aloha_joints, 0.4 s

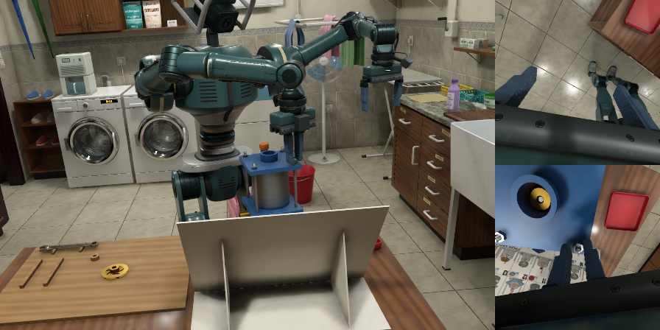R joints 107 0 -111 57 -64 83 42, 543 20 1109, -1 1 -100, -19 98 1, 18. L joints -18 116 21 105 114 -85 23, 395 406 1168, 0 0 -100, 0 -100 0, 110. Torso joints 487. Base. Camera 1488 -484 1463, -88 35 -33, 39 92 -6
[-0.313, 2.024, 0.375, 1.828, 1.995, -1.489, 0.395, 1.00, 1.868, -0.005, -1.932, 0.998, -1.113, 1.440, 0.726, 0.17, 0.487, 0.000, 0.000, 0.000]

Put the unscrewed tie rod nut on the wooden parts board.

[-0.314, 2.025, 0.375, 1.828, 1.995, -1.489, 0.396, 1.00, 1.832, 0.005, -1.862, 0.994, -1.184, 1.479, 0.070, 0.00, 0.487, 0.000, 0.000, 0.000]
